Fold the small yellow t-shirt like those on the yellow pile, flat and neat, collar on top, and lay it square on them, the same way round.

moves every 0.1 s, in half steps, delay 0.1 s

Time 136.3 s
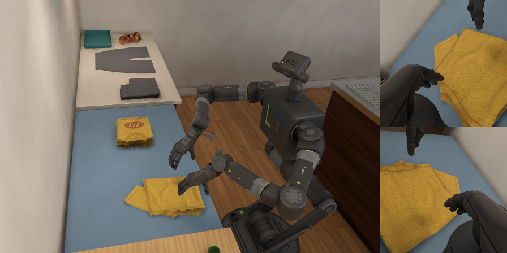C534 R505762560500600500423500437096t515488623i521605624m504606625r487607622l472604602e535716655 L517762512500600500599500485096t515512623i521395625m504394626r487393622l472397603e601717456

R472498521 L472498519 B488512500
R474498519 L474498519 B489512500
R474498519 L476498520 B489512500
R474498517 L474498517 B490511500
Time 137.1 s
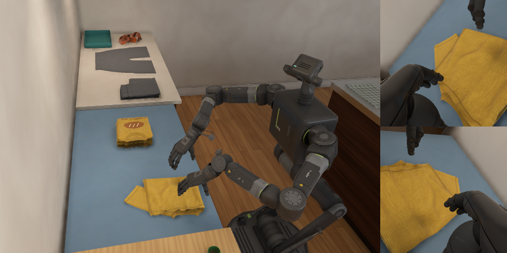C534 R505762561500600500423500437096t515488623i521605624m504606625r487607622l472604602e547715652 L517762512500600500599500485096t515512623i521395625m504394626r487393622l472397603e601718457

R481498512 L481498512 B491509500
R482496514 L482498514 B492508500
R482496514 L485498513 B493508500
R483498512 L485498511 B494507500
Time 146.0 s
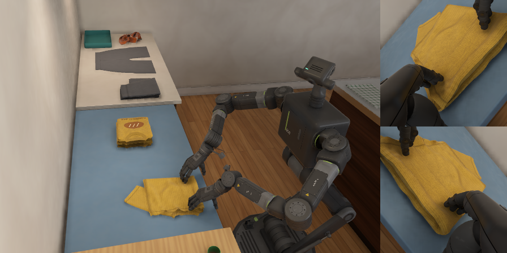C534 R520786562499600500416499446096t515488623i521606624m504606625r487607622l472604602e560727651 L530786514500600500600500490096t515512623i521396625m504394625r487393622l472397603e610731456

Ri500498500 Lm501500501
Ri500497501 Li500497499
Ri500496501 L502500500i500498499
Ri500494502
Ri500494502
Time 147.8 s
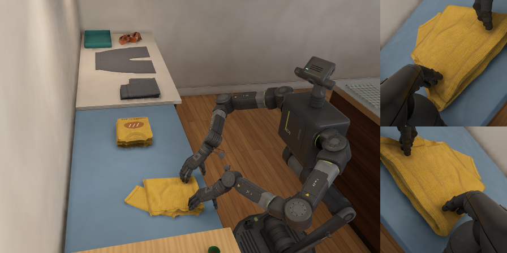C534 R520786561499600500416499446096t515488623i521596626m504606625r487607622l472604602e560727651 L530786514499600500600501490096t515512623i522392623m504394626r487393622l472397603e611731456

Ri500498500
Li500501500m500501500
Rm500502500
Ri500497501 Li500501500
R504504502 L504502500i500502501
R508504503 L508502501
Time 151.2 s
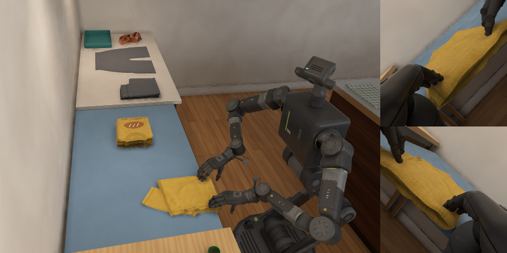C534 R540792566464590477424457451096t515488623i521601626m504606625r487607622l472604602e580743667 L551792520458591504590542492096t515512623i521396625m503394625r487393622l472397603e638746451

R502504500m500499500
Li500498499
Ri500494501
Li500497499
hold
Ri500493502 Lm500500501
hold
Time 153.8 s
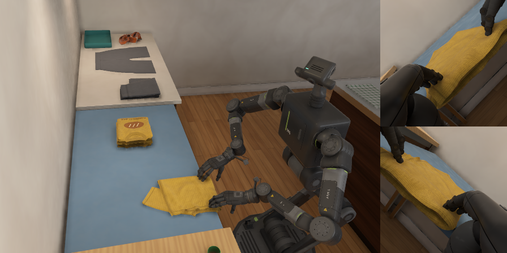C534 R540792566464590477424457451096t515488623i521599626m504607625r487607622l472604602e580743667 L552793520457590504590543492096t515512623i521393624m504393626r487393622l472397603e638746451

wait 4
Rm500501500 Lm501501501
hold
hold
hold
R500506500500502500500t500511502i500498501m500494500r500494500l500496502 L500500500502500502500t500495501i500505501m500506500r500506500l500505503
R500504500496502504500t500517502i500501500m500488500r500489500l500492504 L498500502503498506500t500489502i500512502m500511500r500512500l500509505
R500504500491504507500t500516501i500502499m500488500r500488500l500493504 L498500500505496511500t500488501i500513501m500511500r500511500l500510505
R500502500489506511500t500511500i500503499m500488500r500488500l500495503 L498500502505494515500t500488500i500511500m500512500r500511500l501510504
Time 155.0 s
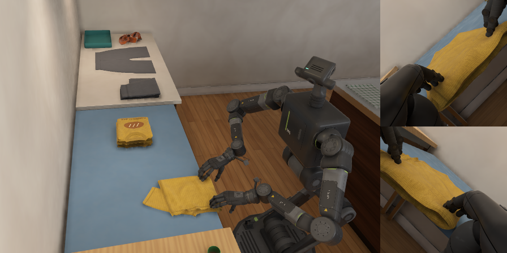C534 R540792566461588474425453454081t515503625i521599626m504599625r487597622l472597606e582745668 L551792520453588505588547494085t515502625i521401625m504402625r487403622l472405607e640748452

R500500500486506515500t500503500m500488501r500490500l501494503 L500500500506494519500t500490500i500512500m500512500r500510500l501503501
R500500500484508516500t500505500i500501500m500498500r500499500l501498501 L498500502506492523500t500496500i500504501m500502500r500505500l500501500
R498500500482508516500t501518499i500492502m500497500l500499500e520522498 L498498500506492525500t500483499i499512500m500506499r500505500l500503500
R498498498482508518500t500501500i500498500m500496500r500497500l500497501 L496498500506492525500t500499500i499505500m500504500r500502500l499501500e520524518
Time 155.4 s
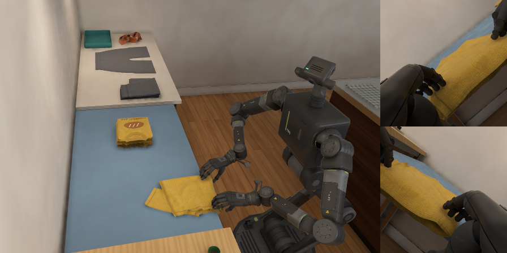C534 R540792566450581468428441463068t515512625i521599626m504592625r487591622l473593608e587749667 L551792520441580506581559500065t515491625i521411626m504410625r487412622l473413610e645753455

R496498498484506520500t500495500i500495499 L496498500506492525500t500491500i500505500r500504500l499501499
R498498498486506521500i500495498m500496500l500496501 L496498502506494525500t500506500i500499500r500500499l500498499
R498498498486508521500i500493499r500499500 L498498502504494524500r500499500l500499499
R498496498486508521500t500505500i500501500m500498500 L496498502503494526500
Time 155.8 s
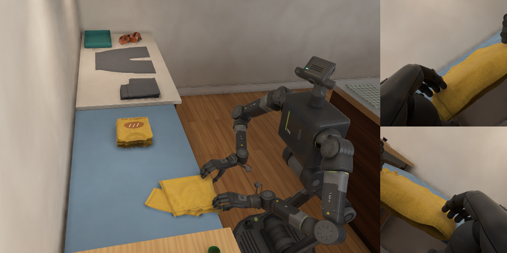C534 R539791565438569463436428473066t515508625i521590625m504587625r487587622l472588609e591754666 L549791520428569505569572505060t515489625i521415626m505414625r487414621l474417611e649757458

R498498496486506521500t501521498i500494501m500494499r500499500l500499500 L496498502501494526500t500503500
R498500498488506521500t500499500i500496500m500499500r501500500l500500501 L496498504502494524500
R498498496488506523500i500498499m500501500r501500500 L496498502500494524500e496516520
R496498498488506523500i500499499r500501500 L496498502500494524500
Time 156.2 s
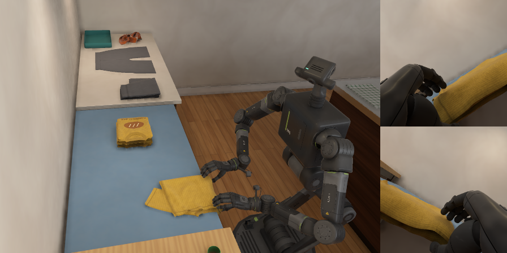C534 R538790564427556460446417483058t515513625i521587626m504585625r488586622l472589609e594758662 L548790521417556503556583509063t515492625i521414626m505414625r487413622l474418611e650761463

R496498498490504521500r499500500 L496498502500494524500
R498500498492504517500 L498500504500496520500
R500498496495502514500 L498500502499498514500
R500498498495502510500 L498498502499498510500
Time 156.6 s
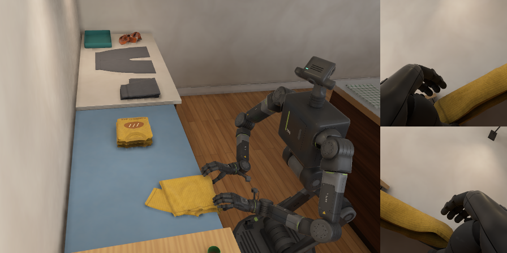C534 R537790564420544459457410489063t515508625i521586625m504586625r487586622l472588609e595761659 L547790521410544500543590510063t515492625i521414626m505414625r487413622l474418611e649764467

L498498500499498506500
hold
R498500500
hold
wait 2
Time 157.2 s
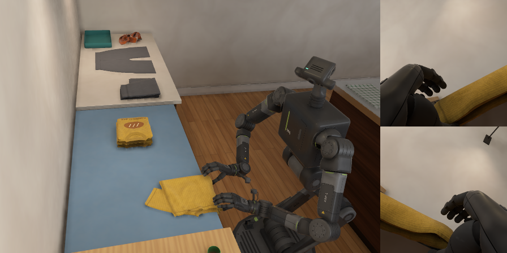C534 R537790564419541459459409490063t515508625i521586625m504586625r487586622l472588609e595762658 L547790521409541499541591510063t515492625i521414626m505414625r487413622l474418611e648764467

hold
R498500500 L498500500
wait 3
R500502500t500497500i500503500m500503500r500503500l500503499 L500502500t500503500i500496500m499497500r500497500l498490497
R500504500t500491500i500508500m500509500r500509500l500508497 L500504500t500509500i500491500m499492500r500492500l498485495
R500508500t500489500i500510500m500510500r500510500l500509497 L500506500t500510500i500490500m500490500r500490500l499487496
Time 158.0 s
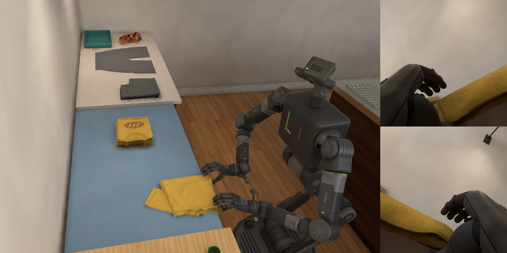C534 R537790564419541459459409490066t515507625i521588625m504587625r487588622l472590609e595762658 L547790521409541499541591510067t515494625i521412626m504412625r487411622l473415610e648764468

R500508500 L500508500l499491497
R498508500 L498510500l499494498
R496508500 L496508498
R492506497 L492506497
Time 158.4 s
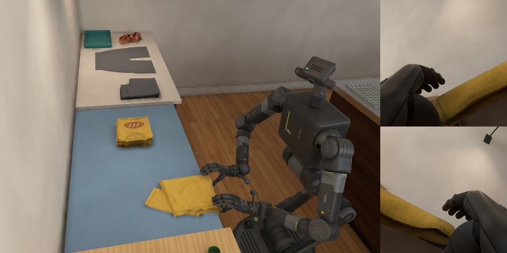C534 R537792564419541459459409490085t515497625i521596625m504596625r487597622l473596607e595762657 L547792521409541499541591510084t515503625i521404626m504403625r487403622l472404607e648765468

R488504497 L488504497
R484502496 L486502497
R484500496 L484498496
R486494495e486496495 L486494497
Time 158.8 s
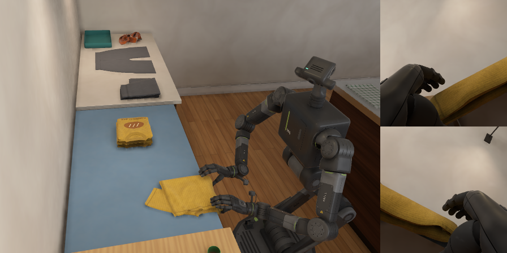C534 R534793563419541459459409490085t515497625i521596625m504596625r487597622l473596607e594762656 L545793520409541499541591510084t515503625i521404626m504403625r487403622l472404606e646765469

R488490497 L486492497
R492488499 L492490497
R496488500 L496488498
R498486500 L500486500
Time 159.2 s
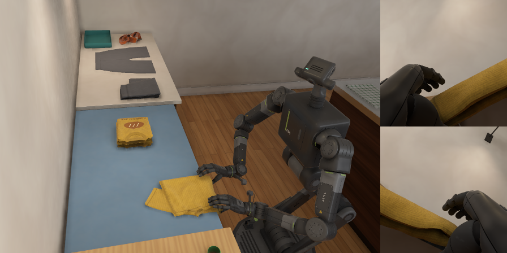C534 R532791563419541459459409490085t515497625i521596625m504596625r487597622l473596607e592761656 L542791520409541499541591510084t515503625i521404626m504403625r487403622l472404606e645765468

R500486500 L500486500
R500486500 L500486500
R500486500 L500486500
R500484500 L500484500
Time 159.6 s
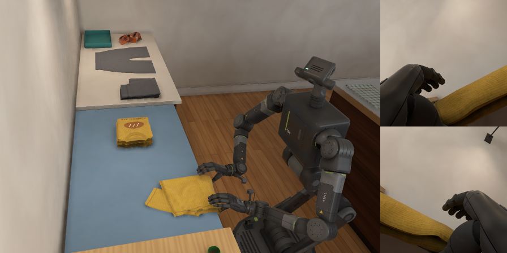C534 R532789562419541459459409490085t515497625i521596625m504596625r487597622l473596607e592761657 L542789520409541499541591510084t515503625i521404626m504403625r487403622l472404606e646764468

R500486500 L500484500
R500484500 L500484500
R500484500 L500484500
R500482500 L500484500
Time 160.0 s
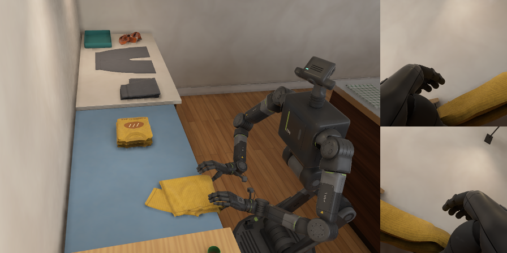C534 R532786562419541459459409490085t515497625i521596625m504596625r487597622l473596607e592760658 L542786520409541499541591510084t515503625i521404626m504403625r487403622l472404606e646763467

R500484500 L500484500
R500486500 L500486500
R500488500 L500488500
R500490500 L500490500
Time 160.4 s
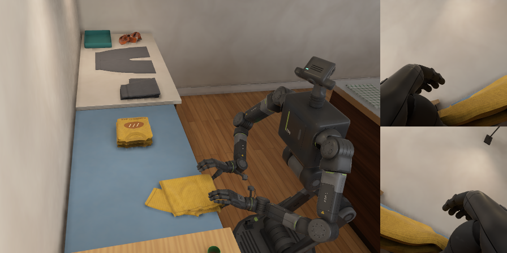C534 R532783563419541459459409490085t515496625i521596625m504596625r487597622l473596607e592759658 L542783520409541499541591510084t515503625i521404626m504403625r487403622l472404606e646763466

R500492500 L500492500
hold
hold
L500498500
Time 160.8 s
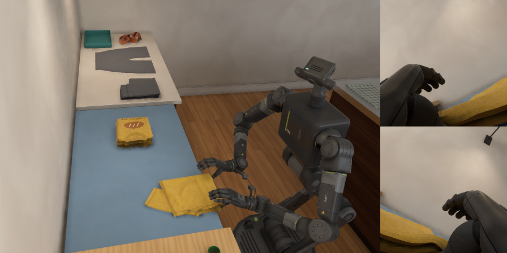C534 R532782562419541459459409490085t515496625i521596625m504596625r487597622l473596607e592759659 L542782520409541499541591510084t515503625i521404626m504403625r487403622l472404606e646763466

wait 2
R502500500t500504500i500494500m500495500r500495500l500495502 L502502500t500496500i500504500m500505500r500504500l500505502
R502502500
R504504500i500494500m500495500r500495500l500495502 L504504502t500496500i500504500m500505500r500504500l500505502
R504504500t500503500i500494500m500495500r500495500l500495501 L504504502t500496500i500504500m500505500r500504500l500505501
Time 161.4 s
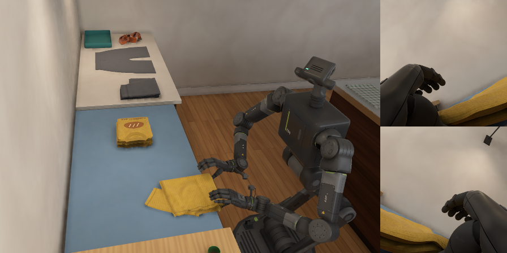C534 R532782563419541459459409490076t515500625i521590625m504591625r487592622l473590609e592759659 L543782520409541499541591510076t515499625i521408626m504408625r487407622l473410609e647763466

R504504500t500503500i500494500m500495500r500495500 L504506502t500496500i500504500m500505500r500504500l500504500
R504504500t500503500i500494500m500495500r500495500l500496500 L504504500t500496500i500504500m500505500r500504500l500504500
R504504500t500503500i500495500m500495500r500495500l500496500 L504504500t500496500i500504500m500505500r500504500l500504500
R504504500t500503500i500495500m500495500r500495500 L504504500t500496500i500504500m500505500r500504500l500505500
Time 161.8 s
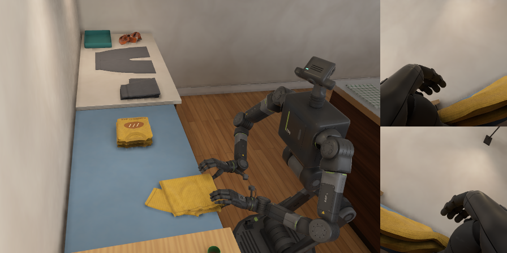C534 R533783563419541459459409490065t515504625i521583625m504585625r487586622l473584610e592760659 L544783520409541499541591510066t515494625i521413626m504414625r487412622l473416609e647763466

R502504500t500503500i500495500m500495500r500495500l500497500 L504504500t500496500i500504500m500505500r500504500l500504500
R502504500t500503500i500495500m500495500r500495500l500497500 L504504502t500496500i500504500m500505500r500505500l500504500
R504504500t500504500i500495500m500495500r500495500l500497500 L504504500t500496500i500504500m500505500r500505500l500504500
R504504500i500495500m500495500r500495500l500497500 L504504500t500496500i500505500m500505500r500505500l500504500
